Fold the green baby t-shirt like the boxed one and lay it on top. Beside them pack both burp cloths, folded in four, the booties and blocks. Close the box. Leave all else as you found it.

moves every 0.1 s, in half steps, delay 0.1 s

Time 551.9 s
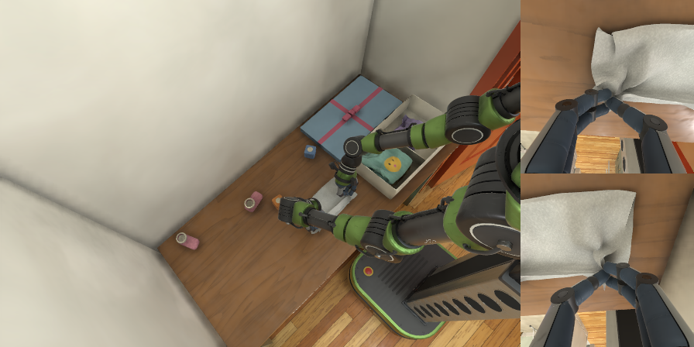C563 R542805368514598484575500566000t500494645i512503646m488504646e610693369 L507805337514598484575500566000t500508643i512497645m488497644e547701296

hold
hold
hold
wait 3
R504504500505500504500 L504506500505500504500
R508512501510500508500 L506512500508500507500
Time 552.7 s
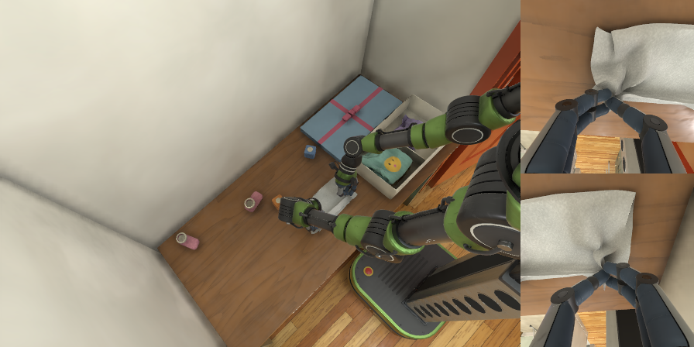C563 R542805368514598484575500566000t500494645i512503646m488504646e610693369 L507804337513598484575500566000t500508643i512497645m488497644e548701296

R510516502513500511500 L508518501511500511500
R512516502513500511500 L508516501513500511500
R508510501 L506510500
R506506500505500504500
L502502501501500503500
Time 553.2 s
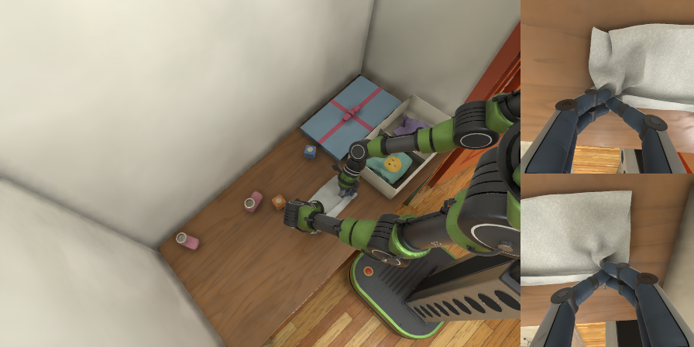C563 R543808369508599491575500566000t500494645i512503646m488504646e615696366 L508808337508599491575500566000t500508643i512497645m488497644e551702294

L500500500
hold
hold
R503498499t500519489i500486492m500487492 Lt500485492i500512494m500509496
Rt500505496i500500497m500500497 Lt500497497i500499498m500498499
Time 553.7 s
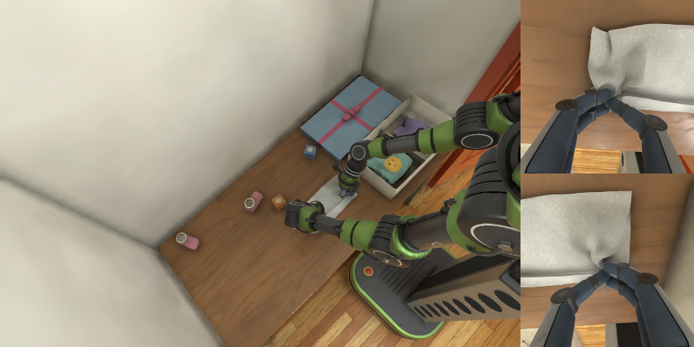C563 R543808369507599492575500566000t500494645i512503646m488504646e616696366 L508808337507599492575501566000t500508643i512497645m488497644e552703294

Rt500487500i500515500m500512500 Lt500512501i500484501m500485502
Rt500481501m500514500 Lt500517502m500480502
Rt500481502i500519502m500520502 Lt500517503i500481502m500482502
Rt500490501i500511501m500512501 Lt500509502i500489501m500491501
hold
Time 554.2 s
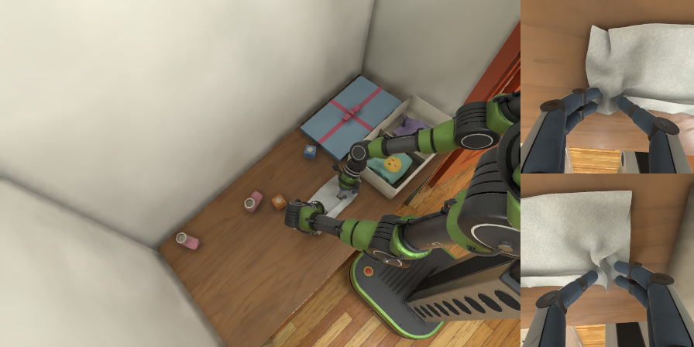C563 R543808369507599492575500566027t500476645i512521647m488521646e615696366 L508808337507599492575501566028t500524645i512480646m488478646e552703294

Li500498500
R504498501
R506498502 L499500497
R509498505 L498500495
R510498506 L494498493
R510498506 L495496492
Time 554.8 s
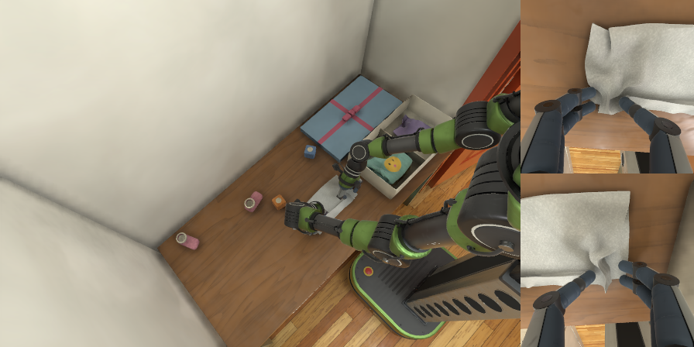C563 R543808369507599492575500566032t500475645i512524647m488524646e616697366 L507808337507599492575501566032t500525646i512476647m488476646e551702294

R510496506 L494496493
R509490505 L496490494
R507482505 L496482494
R505472504 L498472495
R507462503 L498460495
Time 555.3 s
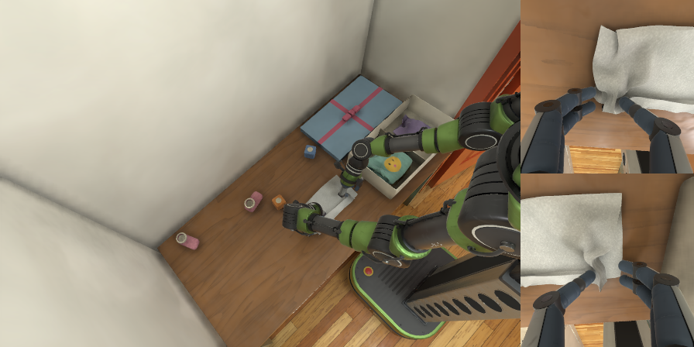C563 R545807370507599492575500566032t500475645i512524647m488524646e619698366 L506807335507599492575500566032t500525646i512476647m488476646e551703293

R507462503 L500462496
R508474501 L501474496
L503488499
hold
hold
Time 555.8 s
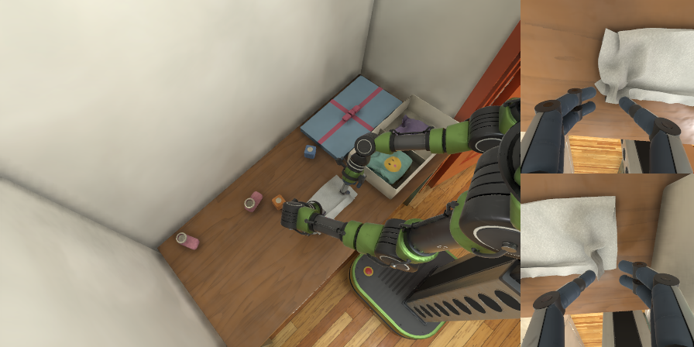C563 R546801371507599492575500566032t500475645i512524647m488524646e625700364 L505801335507599492575501566032t500525646i512476647m488476646e555703291

R500498500
hold
R497496503501500503500 L501490498503500503500
R490494509505500504500 L495476496508498507500
R480492518508500507500 L486460491515496512500
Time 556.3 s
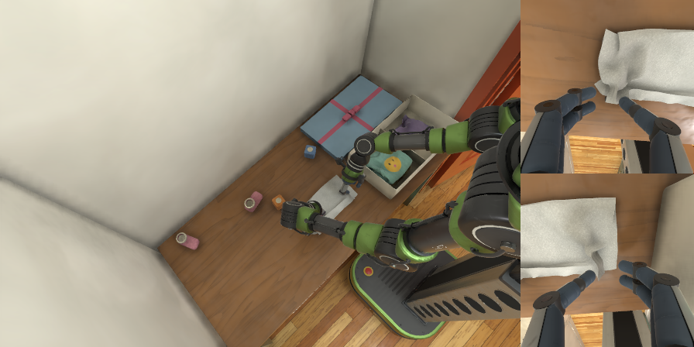C563 R545801371507599492575500566032t500475645i512524647m488524646e625700364 L505801335506599492575501566032t500525646i512476647m488476646e555703291

R474492524511500511500 L480444486520494516500
R474494524511500511500 L472436483522494521500
R478498519508500507500 L468436483520496527500
R484504515505500504500 L464440482516496532500
R486508514 L460444482513496533500
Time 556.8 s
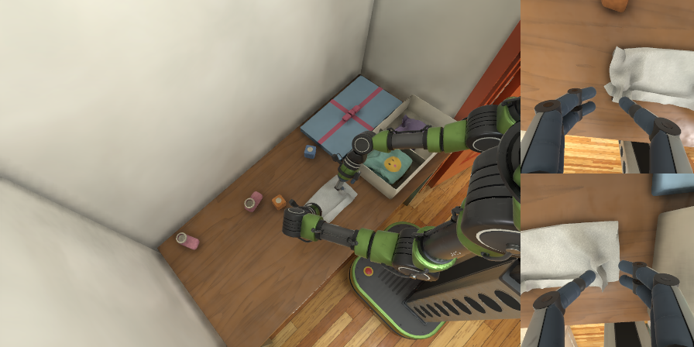C563 R540800376501600499575500566032t500475645i512524647m488524646e624700365 L500790332494600505573501569032t500525646i512476647m488476646e565705285

R489514511501500503500 L458448482511494532500
R491518507 L460456482509496531500
R494518504 L465464485507496526500
R499516502 L471472487507496522500
R502512501 L480482490505498515500
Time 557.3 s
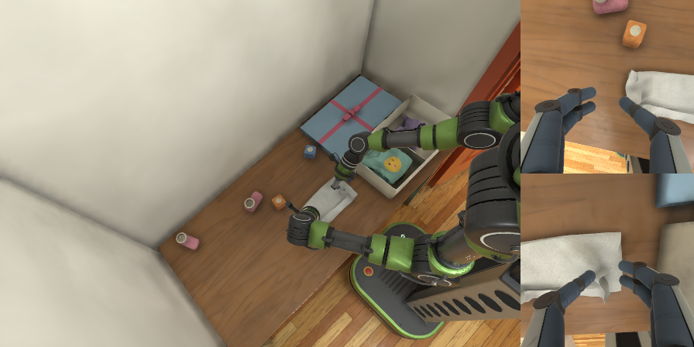C563 R537803378500600500575500566032t500475645i512524647m488524646e618697367 L490779329471595513569511571032t500525646i512476647m488476646e574705282

hold
L496496499500500504500
hold
hold
hold
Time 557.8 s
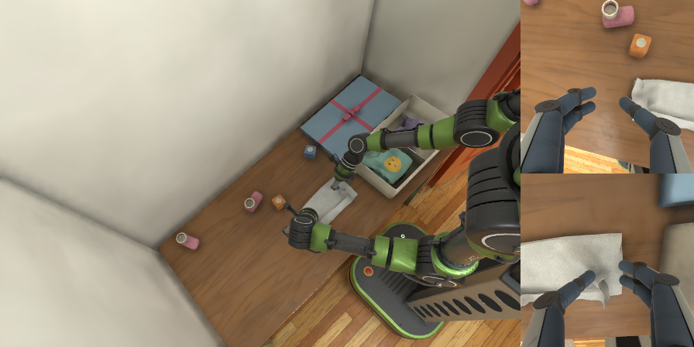C563 R537805378500600500575500566032t500475645i512524647m488524646e616696368 L487777328465592515567514573032t500525646i512476647m488476646e575704281

hold
R502506501e497508501 L503506499e500510500
R503520499e497520501 L503520499e500522500
R502528501e497530501 L503528499e500530500
R500524500e498526499 L503524499e500526500
hold
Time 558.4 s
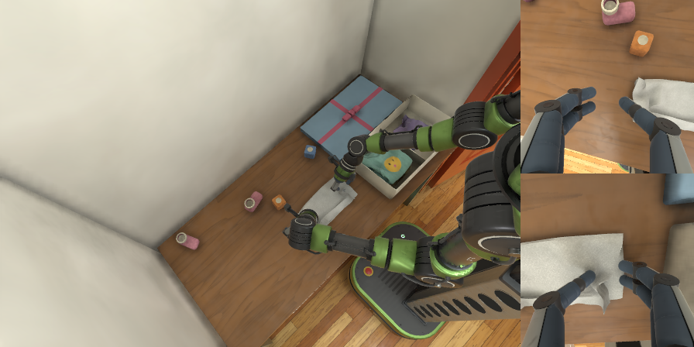C563 R537808378500600500575500566032t500475645i512524647m488524646e616699368 L487781328465592515567514573032t500525646i512476647m488476646e576707281

R503502499
hold
hold
hold
L502498501
hold
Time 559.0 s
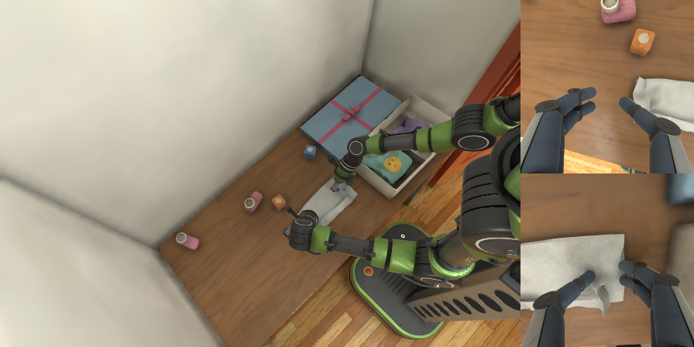C563 R537809378500600500575500566032t500475645i512524647m488524646e616701368 L487782328465592515567514573032t500525646i512476647m488476646e576709281

R502502501
R503504499
R503506499
R500508500
R500508500
R502508501
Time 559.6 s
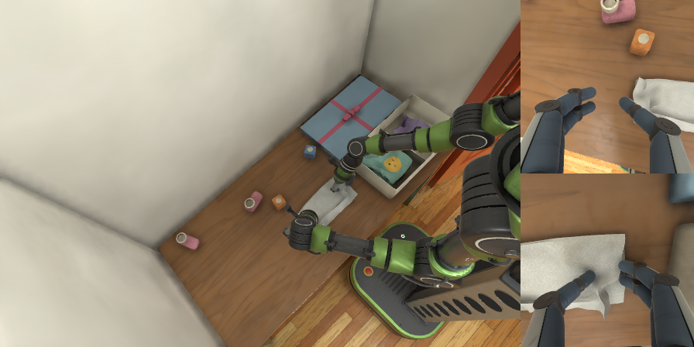C563 R537810378500600500575500566032t500475645i512524647m488524646e615700368 L487781328465592515567514573032t500525646i512476647m488476646e576709281

R503508499
R504508500
R504506500
hold
R504504500m500500501
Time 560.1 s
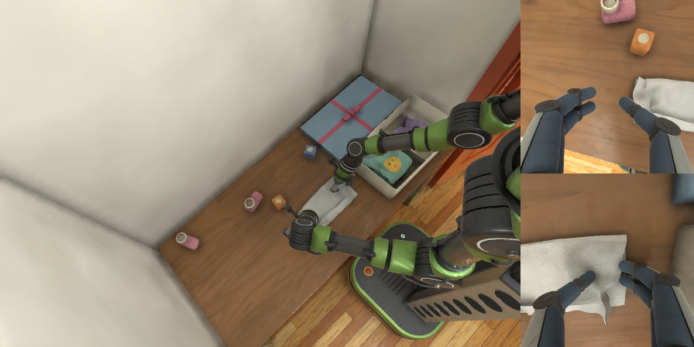C563 R537811378499600500575501566032t500475645i512524646m488524646e613699369 L487781328465592515567514573032t500525646i512476647m488476646e576709281

hold
hold
hold
R503504497t500504500i500495500m500495500
R500504496
R498504493t500504500
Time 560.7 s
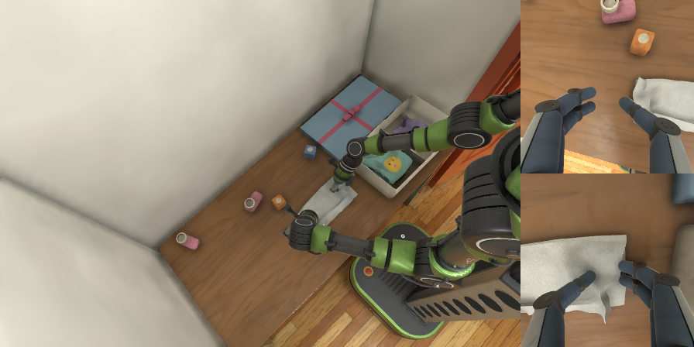C563 R537811378500600500575500566031t500476645i512523646m488523646e613699369 L487781328465592515567514573032t500525646i512476647m488476646e575709281

R497504492t500504500i500496500m500496500
R497504490t500504500i500496500m500496500
R495504490t500504501i500496501m500496501
Rt500503501i500496501m500496501
R500504494t500503501i500496501m500496501
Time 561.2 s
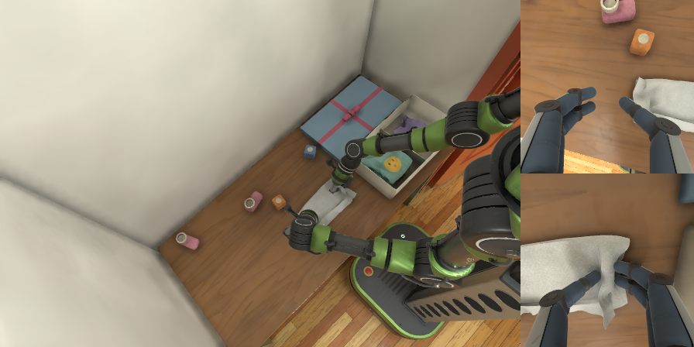C563 R535811377500600500575500566016t500484645i512517646m488516646e611698369 L487781328465592515567514573032t500525646i512476647m488476646e576709281

Rt500504500i500495500m500495500
R503504497t500504500i500495500m500495500
Rt500504500i500495500m500495500
Rt500504500i500495500m500495500
R507502498t500504500i500495500m500495500
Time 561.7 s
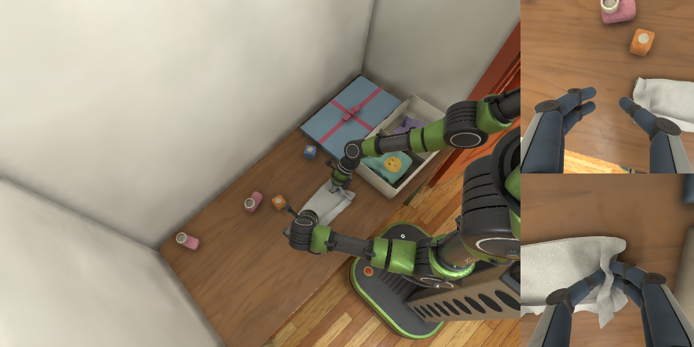C563 R534811376499600500575500566004t500489645i512510647m488510646e610698369 L487782328465592515567514573032t500525646i512476647m488476646e576709281

Rt500504500i500495500m500495500
R507504498t500499500i500495500m500495500
Ri500494500m500497500
Ri500493499m500499499
Rt500510497i500493497m500493497
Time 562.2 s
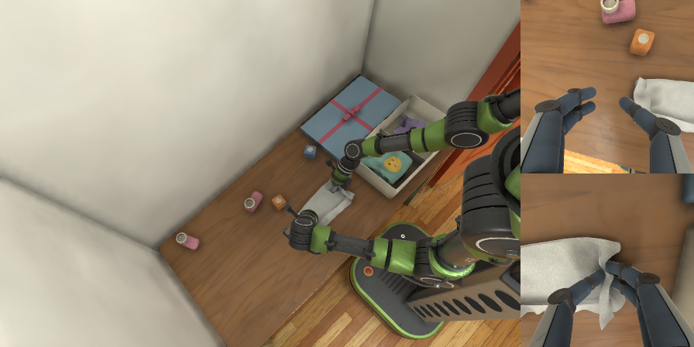C563 R535811376499600500575500566000t500489646i512505647m488506647e610698369 L487781328465592515567514573032t500525646i512476647m488476646e576709281

Rt500518491i500488493m500487493
Rt500525487i500484490m500481490
Rm500482491
Rt500522488
hold
R504500500
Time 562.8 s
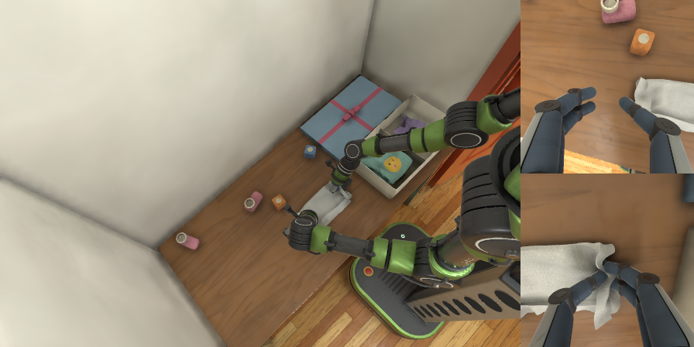C563 R535811376499600500575501566000t500492644i512504646m488504646e610698369 L487781328465592515567514573032t500525646i512476647m488476646e576709281

R504492500e493486502 L503490499e498490499
R504480500e493474502 L503476499e498478499
R503470499e493464502 L503468499e498468499
R503472499e495470502 L503472499e497472501
hold
hold
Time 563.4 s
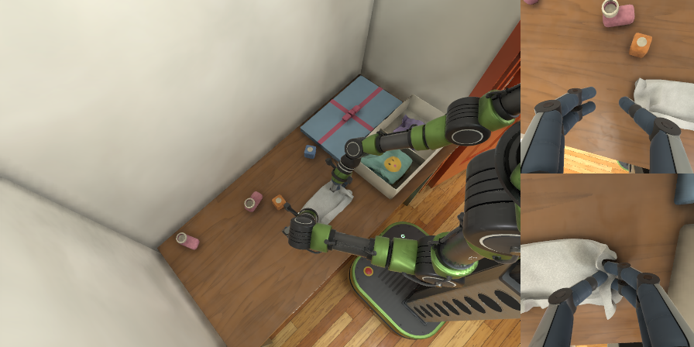C563 R535807376500600500575500566000t500492644i512504646m488504646e610694369 L487777328465592515567514572032t500525646i512476647m488476646e576705281

L502498501
hold
hold
hold
R501482496503500497500
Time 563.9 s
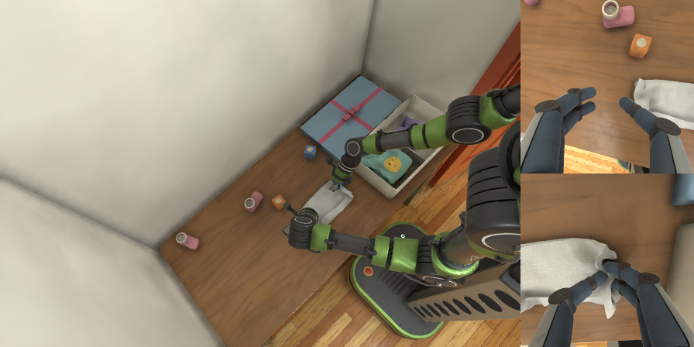C563 R535807376500600500575500566000t500492644i512504646m488504646e610693369 L487777328465592515567514573032t500525646i512476647m488476646e576704281

R500464494504500495500
R499450491507500494500
R501446492507500492500
R498446493507500492500
R498450493507500492500
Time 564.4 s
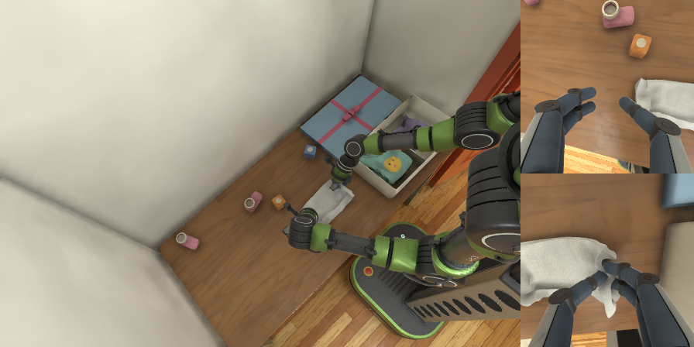C563 R534799375504600504575495566000t500492644i512504646m488504646e617697365 L487777328465592515567514573032t500525646i512476647m488476646e576704281

R498464495
hold
hold
hold
hold
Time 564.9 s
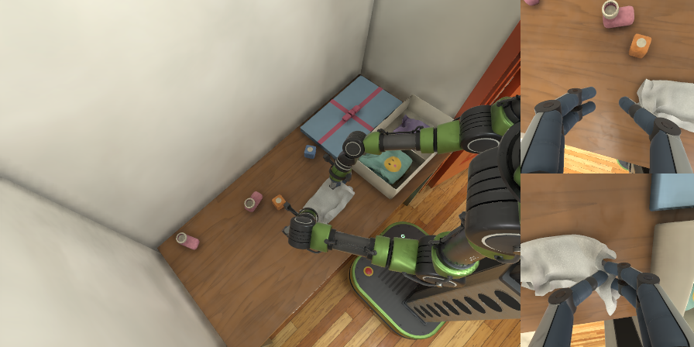C563 R534793374507600506574491566000t500492644i512504646m488504646e619698364 L487777328465592515567514573032t500525646i512476647m488476646e576704281

R498484495501500498500
R490466488503502497500
R484444479507502494500
R482428474507504492500
R481416476508504490500
R484410479510504491500
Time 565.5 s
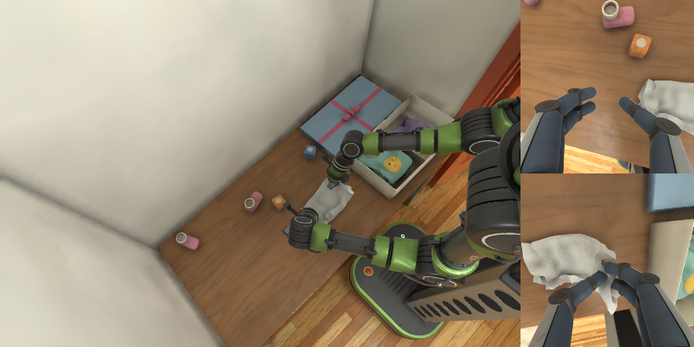C563 R532786372510599509575487565000t500492644i512504646m488504646e619698362 L487777328465592515567514573032t500525646i512476647m488476646e576704281

R492408486509506493500
R499408491507510494500
R508408497505516498500
R511408498504518500500
R518408503504520501500
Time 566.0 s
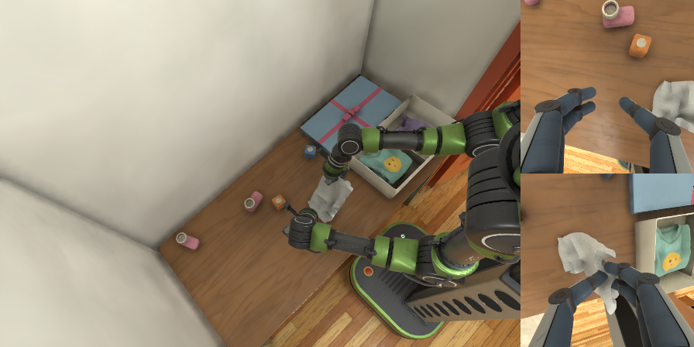C563 R529766369515598514578480559000t500492644i512504646m488504646e620699360 L487777328465592515567514573032t500525646i512476647m488476646e576704281

R521410506504520501500
R523416507503518503500
R524426509504516501500
R522440509502514501500
R520456510502510501500
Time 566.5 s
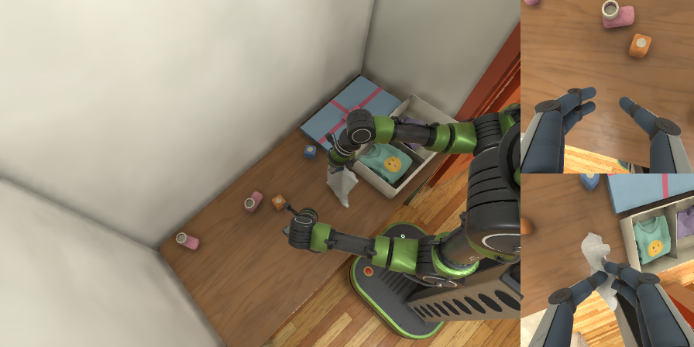C563 R534746370515598514586480547000t500492644i512504646m488503646e626700359 L487777328465592515567514573032t500525646i512476647m488476646e576704281

R515474506
hold
hold
hold
hold
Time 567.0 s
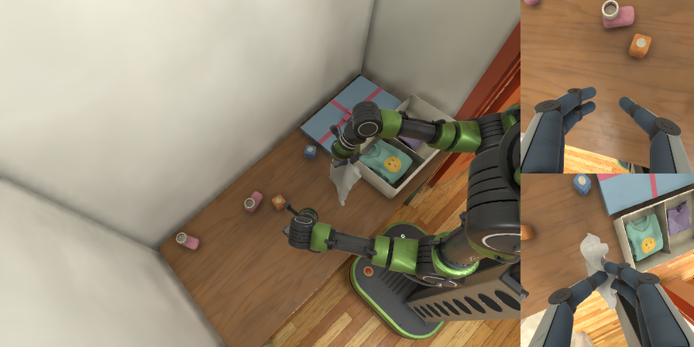C563 R536742371516598514588480544000t500492644i512504646m488503646e627701359 L487777328465592515567514573032t500525646i512476647m488476646e576704281

hold
hold
hold
hold
hold
